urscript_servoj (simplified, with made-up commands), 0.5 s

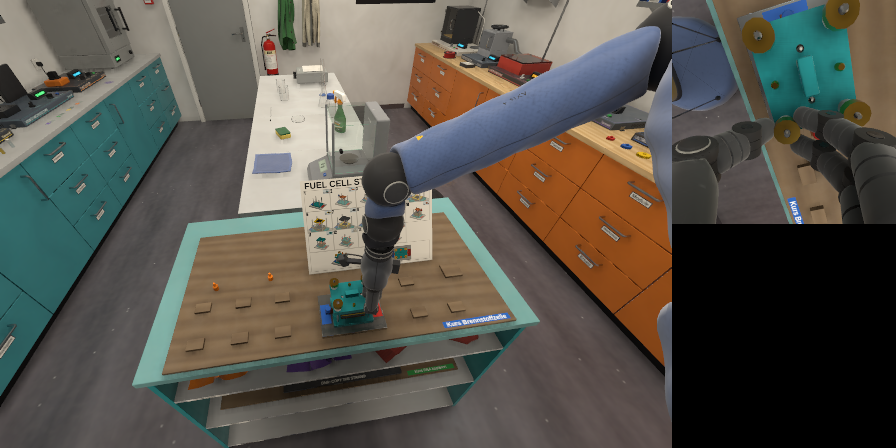R joints 109 31 -122 133 -63 -2 -160, 539 -125 129, 1 0 -100, 97 -24 1, 15, tips 0 -20 177, 15 18 179, -15 17 178. Torso joints 771. Base. Head -4 42. Camera 140 -11 754, 74 -4 -67, -6 -100 0
servoj([1.9100, 0.5492, -2.1305, 2.3178, -1.1061, -0.0435, -2.7901])
rq_move(229)
set_thumb([0.000, -0.020, 0.177])
set_index([0.015, 0.018, 0.179])
set_middle([-0.015, 0.017, 0.178])
set_torso([0.771])
set_base([0.000, 0.000, 0.0000])
set_head([-0.0632, 0.7327])

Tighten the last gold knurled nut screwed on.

servoj([1.8860, 0.5589, -2.0978, 2.3133, -1.1362, -0.0415, -2.0659])
rq_move(255)
set_thumb([0.000, -0.003, 0.170])
set_index([0.015, 0.007, 0.174])
set_middle([-0.015, 0.005, 0.173])
set_base([0.000, 0.000, 0.0003])
set_head([-0.0657, 0.7327])
